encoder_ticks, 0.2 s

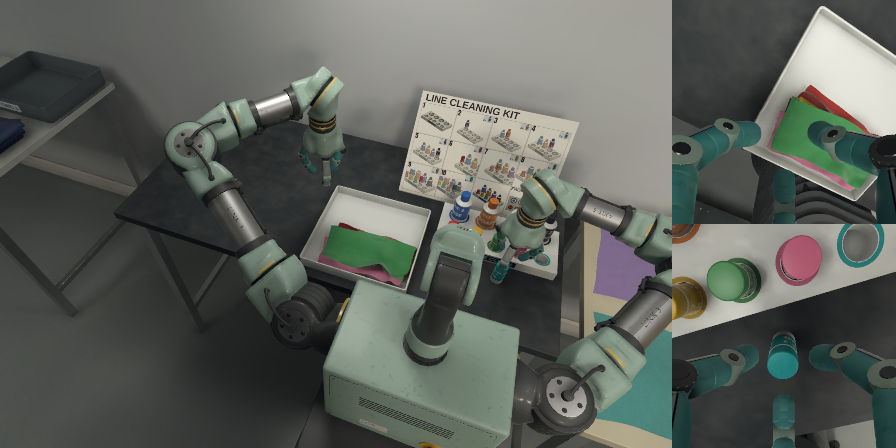R joints 104 38 -90 117 -118 112 -1, 439 -154 100, 7 -1 -100, -73 -68 -5, 44, tips 0 -30 147, 26 15 146, -26 15 147. L joints 143 54 -122 106 -101 114 -24, 431 329 226, 7 3 -100, 86 -51 4, 42, tips 0 29 147, 25 -14 146, -25 -14 147. Torso joints 241. Base. Camera -291 33 946, 61 22 -76, 35 -94 0
3228,2485,1023,3381,710,3327,2038,44,0,-30,147,26,15,146,-26,15,147,3674,2661,656,3249,903,3346,1773,42,0,29,147,25,-14,146,-25,-14,147,241,0,0,2048

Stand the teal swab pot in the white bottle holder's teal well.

3207,2484,1022,3405,697,3315,2069,45,0,-30,147,26,15,146,-27,15,147,3674,2661,656,3249,903,3346,1773,42,0,29,147,25,-14,146,-25,-14,147,241,0,0,2048
